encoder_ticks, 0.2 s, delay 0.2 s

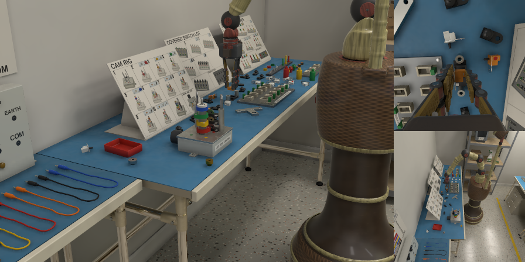R joints -4 21 40 88 0 31 -81, 576 40 75, -1 0 -100, 100 -8 -1, 24. Torso joints 281. Base. Camera -128 1924 615, 39 -85 -35, -91 -41 -2
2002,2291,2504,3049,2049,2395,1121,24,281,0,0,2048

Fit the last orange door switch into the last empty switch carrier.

2010,2313,2512,3038,2050,2378,1113,14,281,0,0,2048
